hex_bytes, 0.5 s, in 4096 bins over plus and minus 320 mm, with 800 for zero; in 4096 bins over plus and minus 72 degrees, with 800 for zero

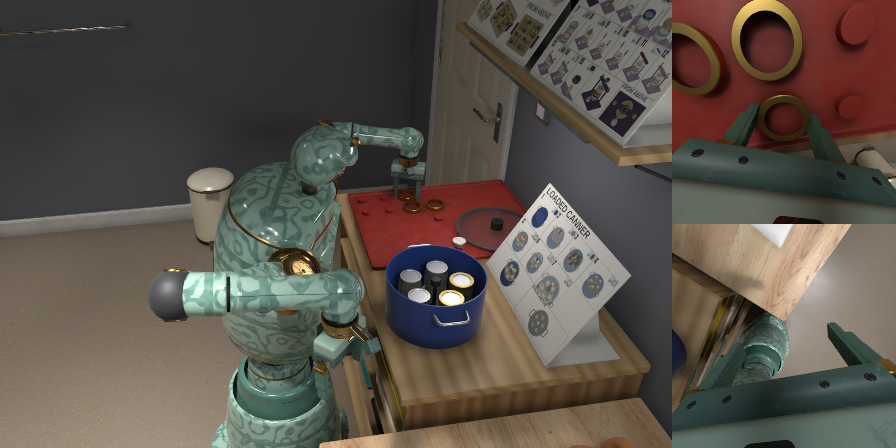R -3 905 853, 0 100 0, -57 0 -82, 110. L 232 1083 1858, 0 100 0, -97 0 26, 63. Base. Camera 1100, -1 54 84, 100 1 0

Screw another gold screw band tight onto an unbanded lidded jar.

8008008008008008000008027FF77A800800800839800800800
